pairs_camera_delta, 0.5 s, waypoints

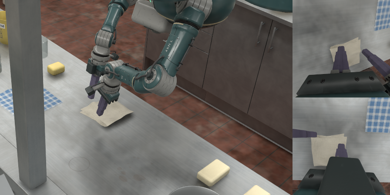R -209 -9 1768, -25 88 39, -67 -45 59, 0. L -169 52 1696, -30 63 72, -61 -70 37, 0. Camera 1077, 9 -82 -56

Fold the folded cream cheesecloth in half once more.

R: position x=-32 y=+45 z=-6 rotation rx=-0.2 ry=-1.4 rz=+2.1 | L: position x=-4 y=+24 z=+15 rotation rx=-0.1 ry=+0.0 rz=+0.0 grip=+1
